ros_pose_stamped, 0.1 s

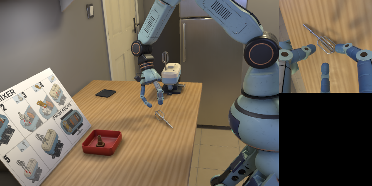R 377 -56 68, -23 41 -88, 45 -76 -47, 44, tips 0 -30 146, 26 15 147, -26 14 147. Base. Camera 327 1018 550, 10 -92 -37, -99 -8 -7
pose: {position: {x: 0.3767, y: -0.0559, z: 0.0681}, orientation: {x: -0.936, y: -0.254, z: 0.060, w: 0.234}}
gripper: {position: 0.0437}
thumb: {thumb_x: 0.0000, thumb_y: -0.0299, thumb_z: 0.1465}
index: {index_x: 0.0264, index_y: 0.0146, index_z: 0.1471}
middle: {middle_x: -0.0258, middle_y: 0.0145, middle_z: 0.1466}
base: {forward: 0.0000, left: 0.0000, turn_left: 0.000}

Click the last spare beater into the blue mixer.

pose: {position: {x: 0.3728, y: -0.0475, z: 0.0491}, orientation: {x: -0.936, y: -0.254, z: 0.060, w: 0.234}}
gripper: {position: 0.0431}
index: {index_x: 0.0261, index_y: 0.0145, index_z: 0.1471}
middle: {middle_x: -0.0251, middle_y: 0.0152, middle_z: 0.1467}
base: {forward: -0.0001, left: -0.0001, turn_left: 0.000}
